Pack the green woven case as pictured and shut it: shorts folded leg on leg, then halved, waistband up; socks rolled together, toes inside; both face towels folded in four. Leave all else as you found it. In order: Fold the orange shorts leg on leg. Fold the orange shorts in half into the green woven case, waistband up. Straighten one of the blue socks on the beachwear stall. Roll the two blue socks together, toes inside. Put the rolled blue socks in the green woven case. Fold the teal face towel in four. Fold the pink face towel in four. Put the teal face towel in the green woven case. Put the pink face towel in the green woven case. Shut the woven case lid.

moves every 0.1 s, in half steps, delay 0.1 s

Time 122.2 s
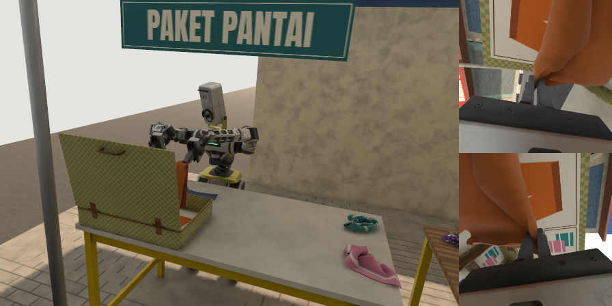C516 R410615607469535412488406467009e398609721 L455615591469536412512593534007e534598678

R486528461492500504500 L486528459490500504500
R488530463492500504500 L488532463492500502500
R488536465 L488536465494500502500
R490540465496500502500 L490540465496500502500
R489542469496500502500 L489542467496500502500e468532497
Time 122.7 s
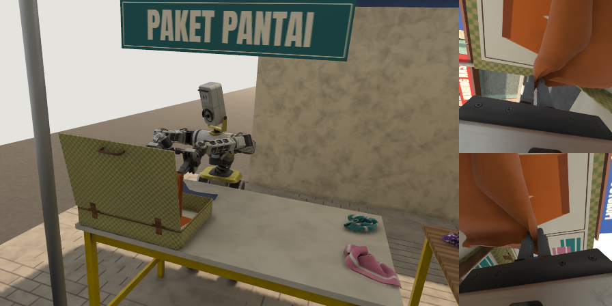C516 R406624596468529410490404472009e404616716 L451624580468529410510596527007e526607675

R491540474496500502500 L491540474496500502500e470528499
R491534480496500500500 L491534480496500502500
R495526486496500500500 L495526486
R496518490 L496518490
R498508494 L498508494498500500500
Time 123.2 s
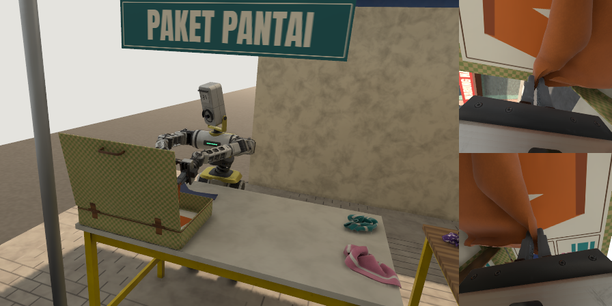C516 R404634590468526409491404475009e411623712 L449634574467527409509596525007e519615674

L500502498
hold
hold
hold
hold
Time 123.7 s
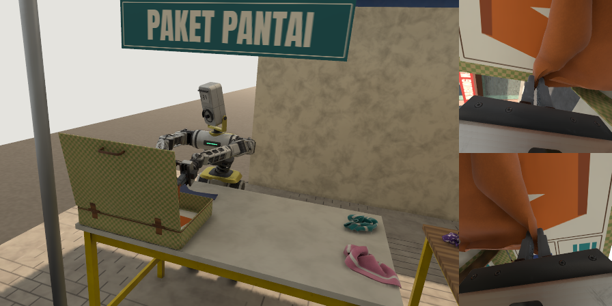C516 R404635590468526409491403475009e413624711 L449635574467526409509596525007e518616674

hold
L500496500
hold
L500498500
hold
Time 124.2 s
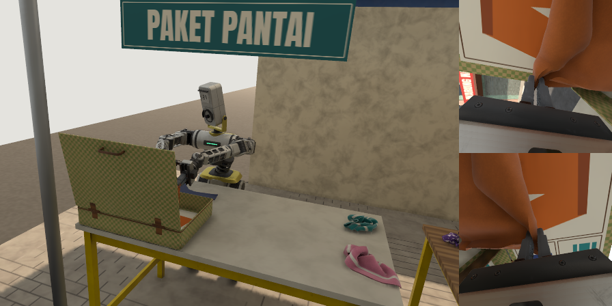C516 R404634590468526409491403475009e413624711 L449634574467526409509596525007e518616674

hold
hold
hold
hold
hold
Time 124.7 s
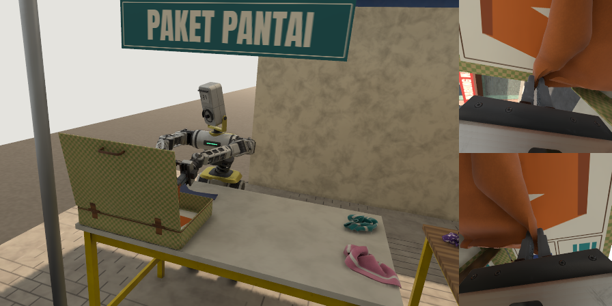C516 R404634590468526409491403475009e413624711 L449634574467526409509596525007e518616674

hold
hold
hold
hold
hold
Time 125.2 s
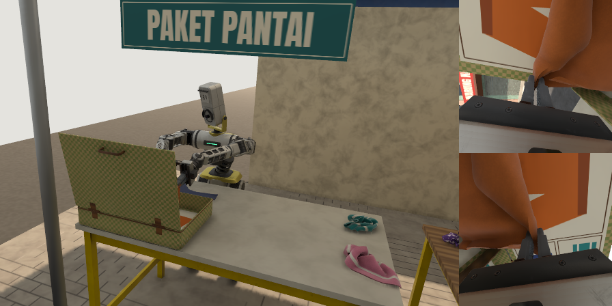C516 R404634590468526409491403475009e413624711 L449634574467526409509596525007e518616674

hold
hold
R500510502502500500500 L500510502502500500500
R502522504506500498500 L502522504504500498500
R502536506508502496500 L504536506508500496500
R504542510512502497500 L504542510512500497500
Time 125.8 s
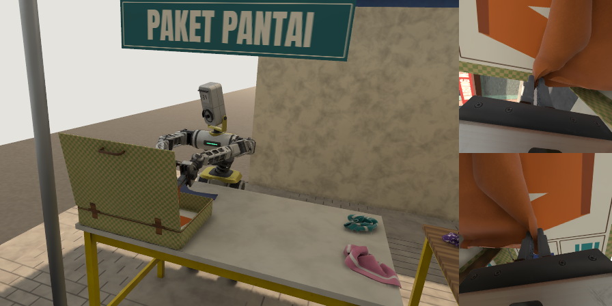C516 R404637590468528410491404473009e413625712 L449637574468528410510596526007e519617674

R505540514514500497500e488500505 L503542514514498497500
R505534518514500495500 L505536516514498495500
R507530522514500495500 L507530520514500495500
R509528524516500495500 L509526524514500495500
R511524529516500495500 L511522531516500495500
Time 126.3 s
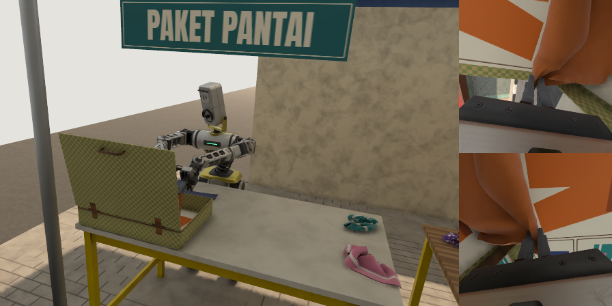C516 R405647594469540414486409462009e409626713 L451647578470541414513591538007e521618673

R510520535516500495500 L512520535516500495500
R512518539516500495500 L512520537516500495500
R514518539516500493500 L512520539516500495500e518482499
R514520539516500493500 L514520539518500493500
R512522539518500495500 L514522539518500493500
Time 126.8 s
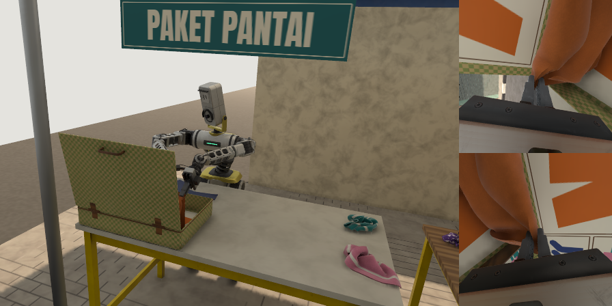C516 R408653603472554421482416449009e402625715 L454653587472554421518584551007e527614673

R514522537518500495500 L514522537516500495500
R512524537516500493500 L512524537516500495500
R512526537516500493500 L512526537516500495500
R512528537516500495500 L512528537516500493500
R514528535516500495500e492496504 L512528537516500493500
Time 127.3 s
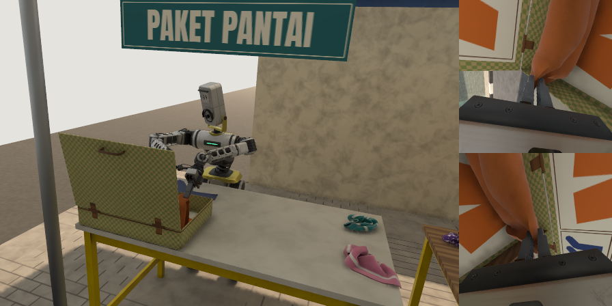C516 R412659613475568431477426436009e397625718 L457659597475567430522574564007e532612673

R512528537516500495500 L512528537518500495500
R510528537516500495500 L512528537518500495500
R512530537518500493500 L512530537516500495500
R514530537518500493500 L514530535516500495500e508498500
R512530537516500495500 L514530535516500495500
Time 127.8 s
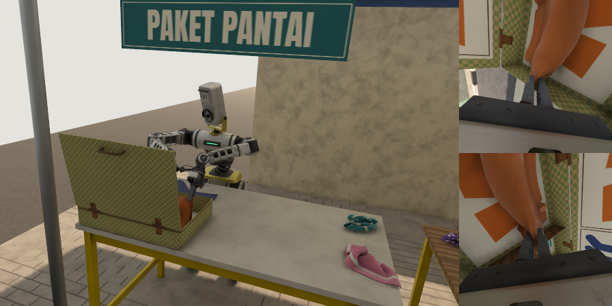C516 R415667623479579442474438426009e394625720 L461667607479578442526562574007e535613672

R512530535516500495500 L512530537516500493500
R512530535516500495500 L512530537516500493500
R512530535514500495500 L510530535516500495500
R512530535514500495500 L513532533514500495500
R512530535514500495500 L513532533514500495500
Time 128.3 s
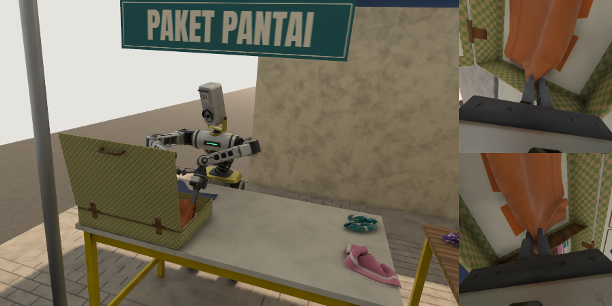C516 R419675633483587454471451418009e392628721 L464675616484587454529549582007e537614672

R511530533514500495500 L513530533514500495500
R511528529514500495500 L509526530514500497500
R509522524512500497500 L507524524512500497500
R507516518508500498500e500498500 L507518518508500496500
R503512512506500498500 L505512512506500498500
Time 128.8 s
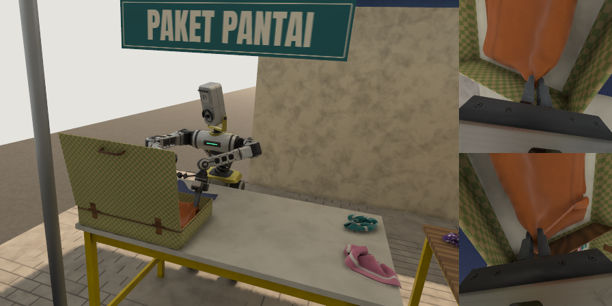C516 R422683641487593465469463412009e391631721 L467683624487593465531537588007e539616672

R502506506 L504506506504500498500
hold
hold
hold
hold
R500504502502500498500 L500504502502500500500
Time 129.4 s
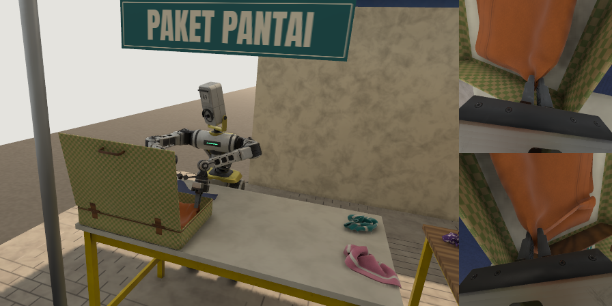C516 R422685642488594468469466411009e391630722 L468685626489594468531534589007e539617672

R500508502506500496500 L500508502506500498500
R500510500508500496500 L500510502508500496500
R502508500508500498500 L500508500508500496500
R502508502508500498500 L500508502508500498500
R500508502506500496500 L502508502506500498500
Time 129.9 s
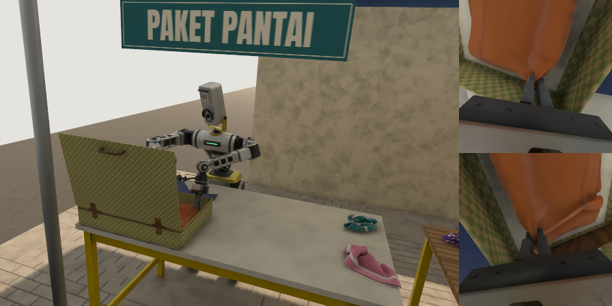C516 R422687643490596473468471410009e392631720 L468687626490596473532529590007e537618671

R500506500 L500506500504500498500
L500502500
hold
hold
R500498500502500500510 L500498500500500500511
R500498500502500500527 L500498498500500500529
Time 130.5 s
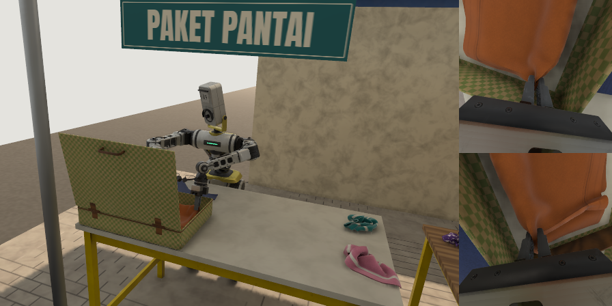C516 R422688643492596475467474409009e393632720 L468688626491596475532526591007e536619671

L502498498
R500498500 L500498500
L500498500
hold
hold
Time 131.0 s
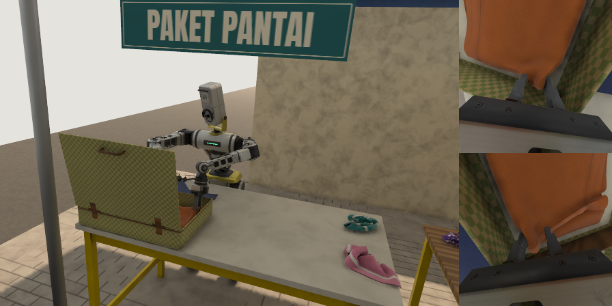C516 R422687643492597476468475409036e394632720 L468687626491596475532526591036e536619671

R500482500 L500482500e500482504
R500460500500500502503 L500462500500500500503
R500438502 L500438502
R502426502 L502426504
R502424504 L502424504502500498500
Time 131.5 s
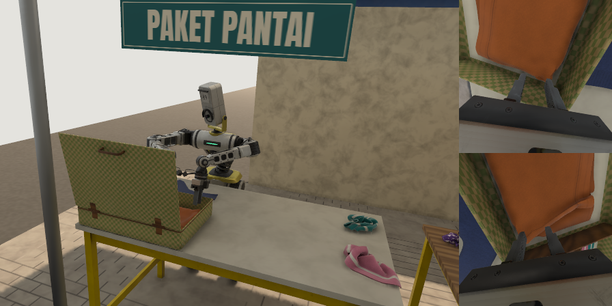C516 R422677643491597476468474409039e394628720 L468677626491596475532526591039e537615672

R502430504500502500505 L502432504502498498505
R502444508500512498500e504466502 L502442506502490502500
R502452510500522496506 L502448506502480504506e500470510
R503456516500528494500 L504450506504472504500
R503458520502532492505 L504452508506468504506
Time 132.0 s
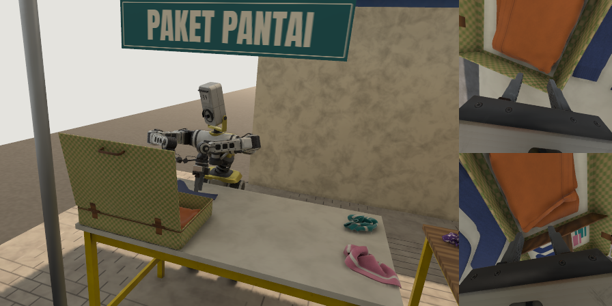C516 R423661645490597477457475413050e394619720 L469661628492597476522525594050e537607674

R501460526502534492500 L506456508506466504500
R503460530502534494506 L506456510504466506505
R502462536500534494500 L506456510504466506500
R504462542500534494505 L506456510506466506506
R502464548502534492500 L505458512506466504500
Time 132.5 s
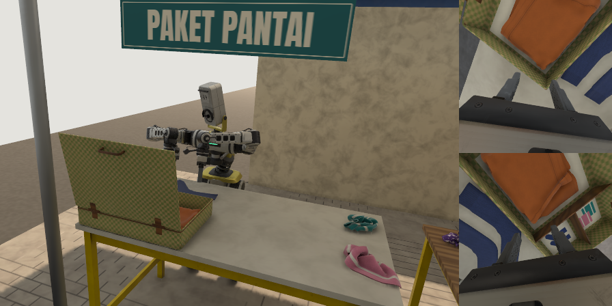C516 R424650653490598481431479431066e393614723 L470648630494597479490521597067e537601676

R504466552502534492506 L507460512504466504505e499474512
R503468556502534494500 L509462512504466504500e501474514
R505470562502534494505e477474529 L511464515504468506506
R505472566502534492500e474466537 L509466514506468506500
R505474570502534492506e474460543 L509468516506466504505
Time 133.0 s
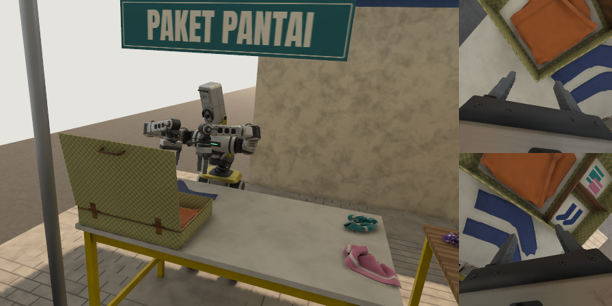C516 R425641668490598485411485456077e387609729 L473638634495598481460516590078e537595679

R505476576502532492500e474468543 L509470516504466504500
R504478580502532492506e472472547 L511474517504468506506
R506480584502534492500e474476547 L513478517504468506500
R508484586502534494505e474482547 L513482519506466504505
R508488592502534492500e472488551 L513484521506466504500
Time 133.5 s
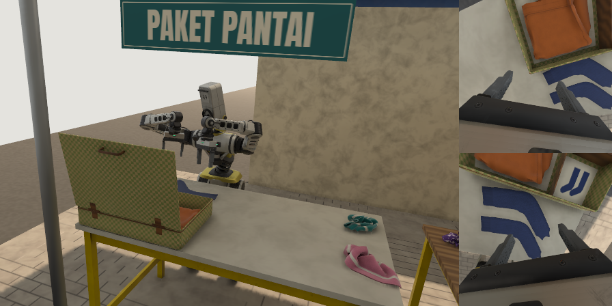C516 R426635690493599489401491486094e379601741 L476631639496599484433509574094e539591682

R506488592502534492504 L513486521506468506504
R506492586502530494500 L513490519504472506500
R505496574502524494500 L511494515504476504500
R503498558502518496500 L507498512504480502500
R502500540502514496500 L506500508502486502500
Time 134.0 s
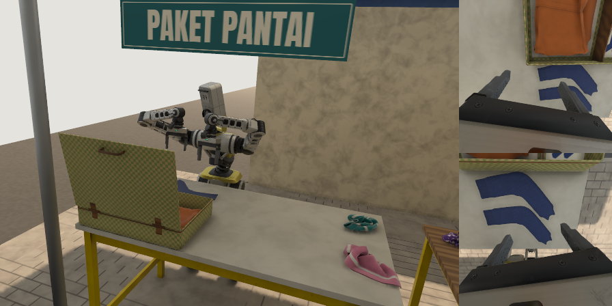C516 R428633712496599491401497512098e373599754 L479628643495599487415503553098e543589683

R503500522
R502500508502502498503 L500500500500498500503
hold
R500500498
hold
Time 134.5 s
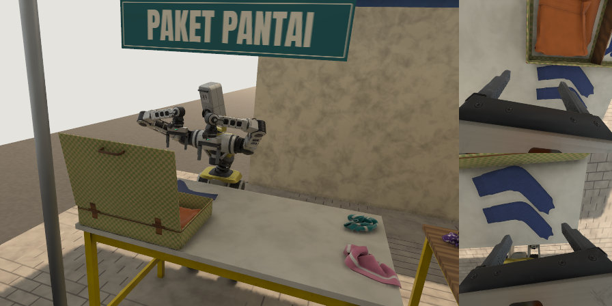C516 R428633716497600492402498517101e371599757 L479628644495599487413502549098e544589684

hold
hold
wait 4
L500502500
hold
hold
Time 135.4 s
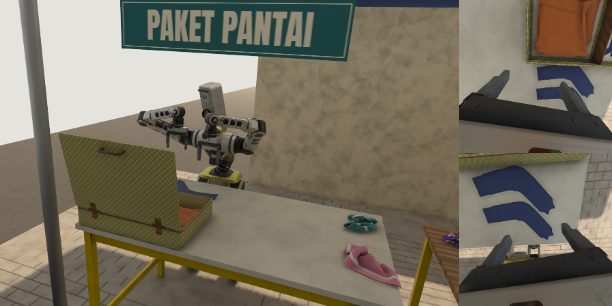C516 R428633716497600492401498517101e371599757 L479628644495599487413502549101e544589684

hold
R500496500 L500496500
R500486500e500484502 L500486500e500484502
R500472500e500468502 L500472500e500468502
R500460500e500458502 L500460500e500458500
R500450500e502454500 L500450502e498456500
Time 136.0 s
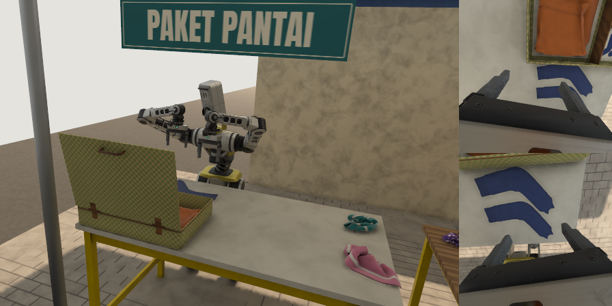C516 R428629716497600492401498517101e371595757 L479624644495599487413502549101e544585684

R500448500e502454500 L500448500e498456502
R500454502e502458500 L500454500e498458502
R500462500e500462500 L500462500e500462500
R500464500e500462498 L500462500e500462500
R500462500e500460498 L500462500e500460500
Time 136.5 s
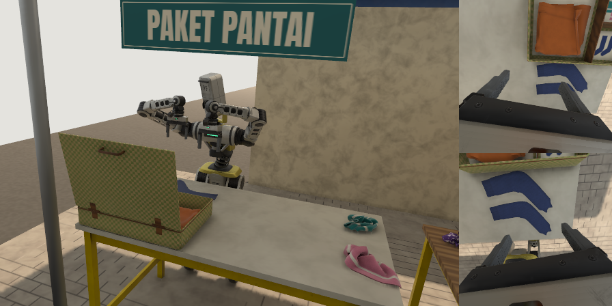C516 R428616716497600492401498517101e372584757 L479611644495599487413502549101e544574684

R500458500e500458500 L500458500e500458500
R500458500e500458500 L500458500e500458500
R500460500e500460500 L500460500e500460500
R500462500e500460500 L500462500e500462500
R500464500e500462500 L500464500e500462498
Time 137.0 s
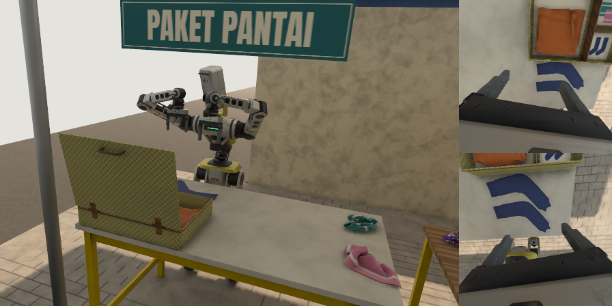C516 R428605716497600492401498517101e372573757 L479600644495599487413502549101e544563684

R500472500e498464500 L500474500e504464498
Re498480500 L500488500e504478498
hold
hold
hold
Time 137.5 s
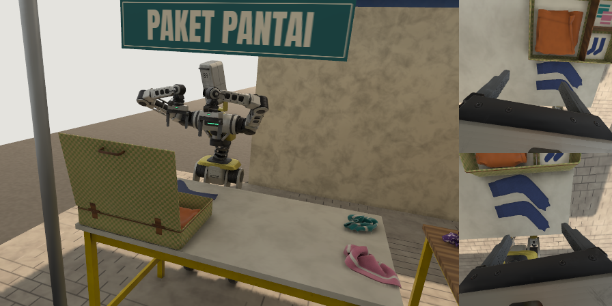C516 R428601716497600492401498517101e371566757 L479596644496599487413502549101e544556684

hold
hold
B493500500
B478500500
B463500500
B455500500
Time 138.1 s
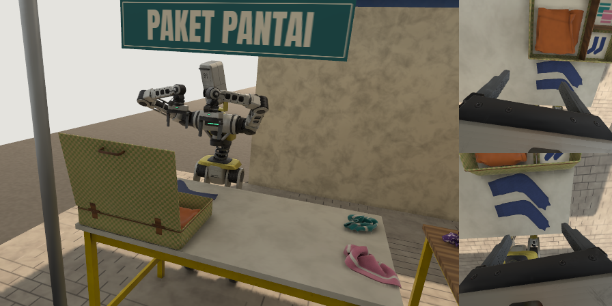C516 R429601718497600493401498517101e373566761 L480596647496599488413502549101e545556687

B457500501
B467500501
B483500500
R498500496500500500500
hold
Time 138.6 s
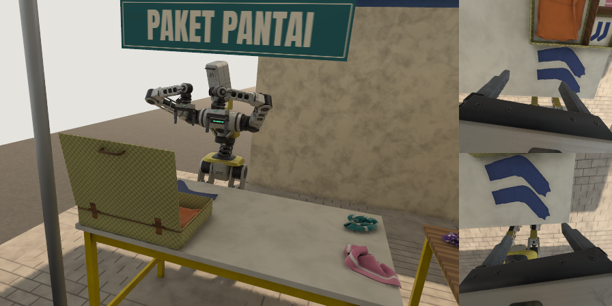C516 R436600738497600492401498517101e379566779 L487595666495599487413502549101e552556705

hold
hold
hold
hold
hold
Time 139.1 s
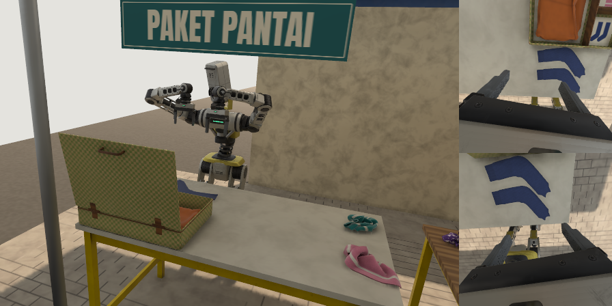C516 R436600737497600492401498517101e379566778 L487596665495599487413502549101e552556705

R496516494500506500496 L498516500500498500496
R490534490500512500491 L494536502502496500491
R483554481502518498500 L490558500504494500500
R479568475502524498494 L488574499504492498495
R479574473502526498500 L486580501504490498500e495522486
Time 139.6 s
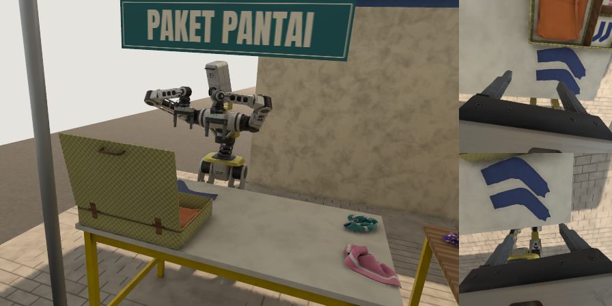C516 R434607735497600493403498525092e378569778 L486603665496599488412502547092e552559703

R479574475500526498495 L486580501504490500494e493522488
R477574475500526498500 L488578501504492500500
R477576473502526498494 L488580501504492500495
R479574473502526498500e494528492 L486580501502490500500
R479574473500526498495e494528494 L486580501502490500494
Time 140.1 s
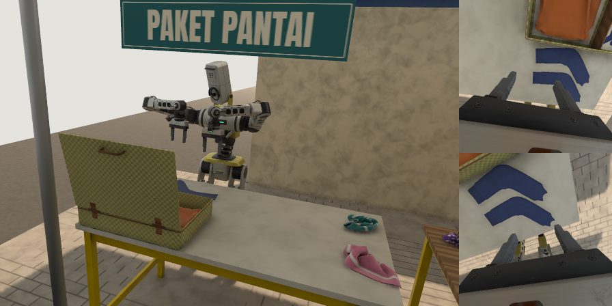C516 R428628728497600495412500548075e375579776 L482624666497600492408501539076e550566699

R477574475500526498500e496526494 L488578501504492500500
R477576475500526498495 L488578501504492500495
R479574473500526498500 L486580501504490498500
R479574473502526498494 L486580501504490498494e474534489
R479574473502526498500 L486580501504492500500e474534491
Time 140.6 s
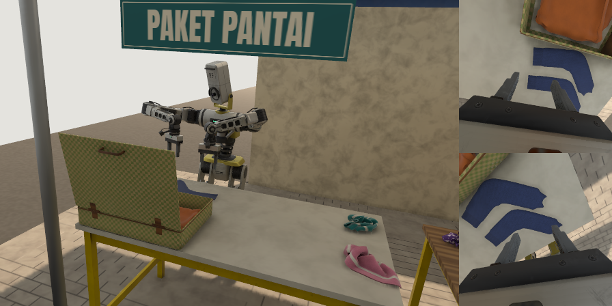C516 R422648721498600497427500568065e374586774 L479646666499600495405501531065e545575695

R479574473500526498495 L488578499504492500495
R479574473500526498500 L488578501502490500500
R479572475500526498496 L486576501502490500496
R481564477500524500500 L488570501502492500500
R485554481500520500500 L490558500502494500500
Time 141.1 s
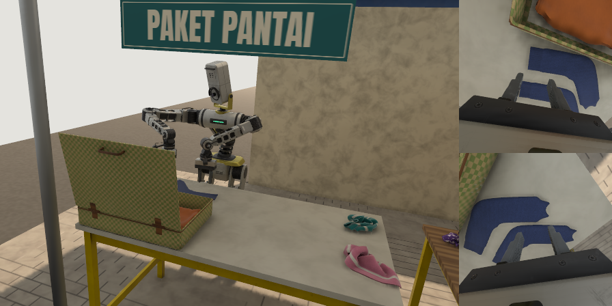C516 R417668713500600499445500584050e375596770 L475667666500600498403500522050e538587692

R489540485500514498500 L494544500502496500500e480524499
R492530490500510498500 L496530502502496500500
R496514494 L496516502
R498504498500500500497 L498506500500500500497
R500500500500500500497 L500500500500500500497
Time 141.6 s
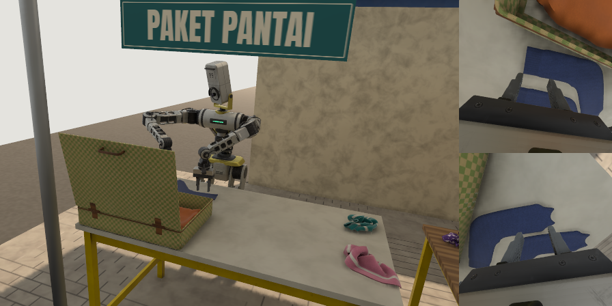C516 R414678710500600500456500590050e376601767 L473678666500600500402500518050e533593692

hold
hold
hold
R500510500 L500510498
R500522500e502502496 L500522498
R500538502 L498538498
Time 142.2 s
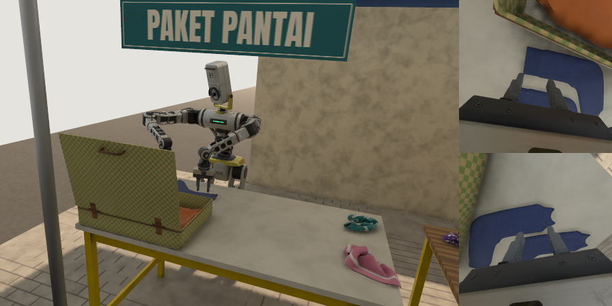C516 R414679710500600500456500590047e376601767 L473679666500600500402500518047e533594692

R500546500 L496548496
R500552502 L496552496
R500552502 L496550498
R500546502 L498546498
R500538500 L498538498
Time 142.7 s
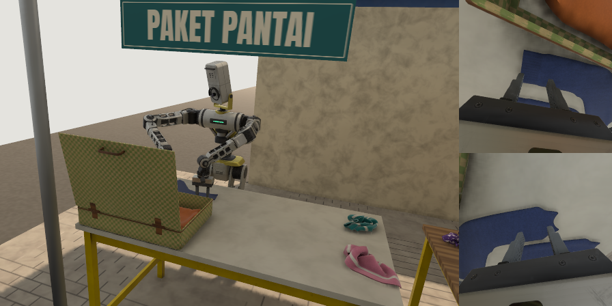C516 R414691710500600500456500590047e378606765 L472691666500600500402500518047e530602693

R500528500 L498528498
R500520500 L498520498
R500510500
L500504500e496492502
L500500500e494494500
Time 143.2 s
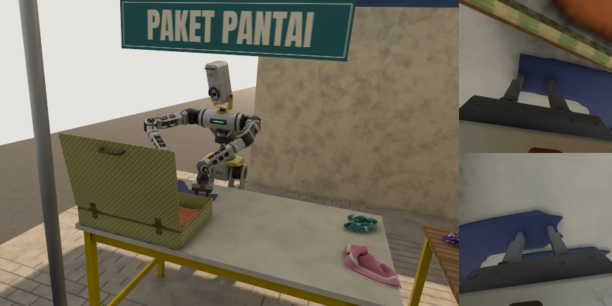C516 R414698710500600500456500590047e379610764 L472698665500600500402500518047e528608694

hold
hold
hold
R500502500 L500502500
R500506500 L500506500
R500508500 L500508500
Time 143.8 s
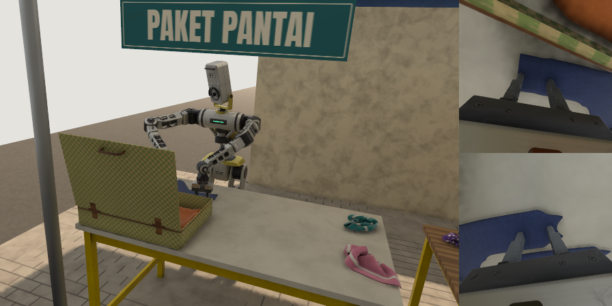C516 R414698710500600500456500590047e379610764 L472698665500600500402500518047e527607694

R500508500 L500506500
R500506500 L500506500
R500506500 L500506500
R500508500 L500506500
R500508500 L500506500
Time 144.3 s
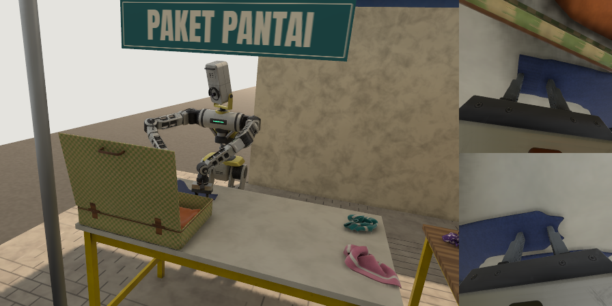C516 R414700710500600500456500590047e379611764 L472700665500600500402500518047e527608694

hold
L500508500
hold
R500508500500498502493 L500506500500500500493
R500506498 L498506502
R502506498500500500493 L496508502500500500494
R502506496 L494506502
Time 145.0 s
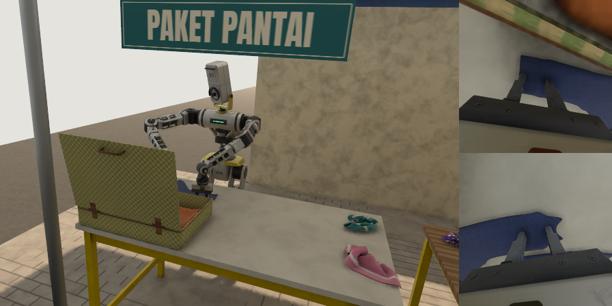C516 R414700710499600499455500590040e379611763 L472700665500600500402500518040e527608694

R502508496502500500495 L494506502500500500494
R502506494 L494508502
R502506496500500500493 L494506502502500500494
R502508494 L494506502
R502506496500500498495 L494508502500500500494
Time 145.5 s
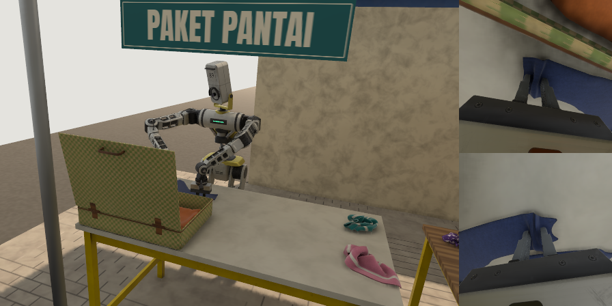C516 R414700709499600500456500590022e380612762 L470700665500600500402500518022e525609694

R504506494 L492508504
R502508496502500500493 L494506504500500500494
R502508494 L494506504
R502508496500500500497 L494508502502500500496
R504508494 L492508502
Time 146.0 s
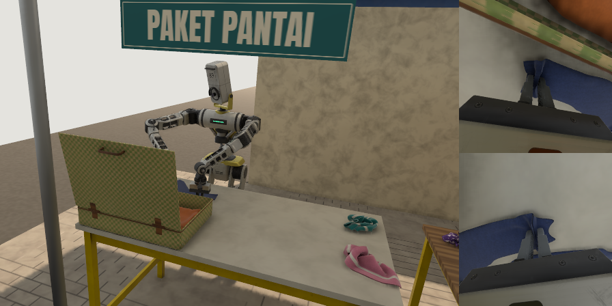C516 R415700707500600500455500590010e381612761 L469700666500600499402500518011e524609695

L494506502
R504506494 L494508502
R502508494 L494508502
hold
R500506500
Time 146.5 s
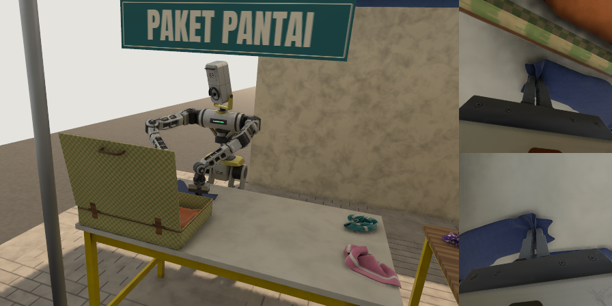C516 R416700706500600499455500589006e382612760 L467700666500600500402500518005e523610695

L498506502
R500508500
L498508502
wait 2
R500498502 L500498504
R502486504 L502488506
R504472506500502500500 L504472508
R504462510 L504460510500500500495
